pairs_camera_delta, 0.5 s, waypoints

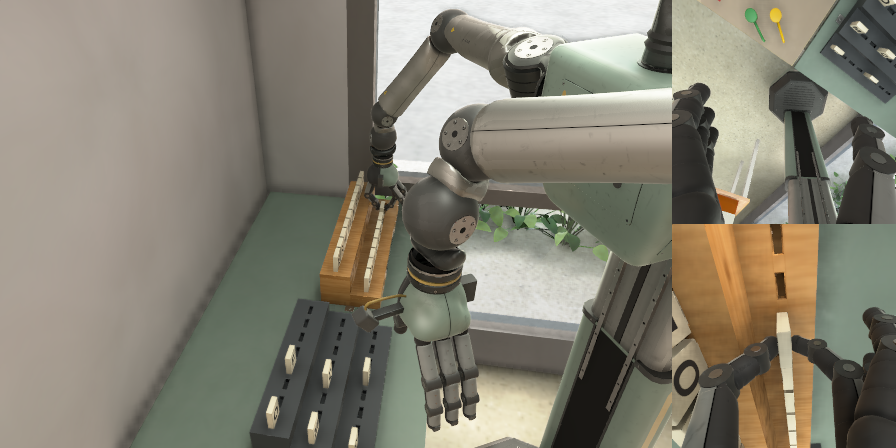R 141 -57 1657, 4 81 58, 98 8 -18, 6, tips 0 -12 144, 23 78 145, 0 12 146, -23 86 142. L 112 178 687, 3 82 58, -31 -54 78, 126, tips 0 76 145, 23 -74 147, 0 -74 147, -23 -74 147. Base. Camera 1796, -2 -81 -58

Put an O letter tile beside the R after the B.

R: position x=+0 y=+9 z=+6 rotation rx=+0.0 ry=+0.1 rz=-0.2 grip=-6 thumb thumb_x=+0 thumb_y=+14 thumb_z=-6 index index_x=+0 index_y=+0 index_z=+0 middle middle_x=+0 middle_y=-22 middle_z=-10 ring ring_x=+0 ring_y=+1 ring_z=+0 | L: position x=+0 y=+0 z=+0 rotation rx=+0.0 ry=+0.0 rz=+0.1 | base forward=+0 left=+0 turn_left=+0.0
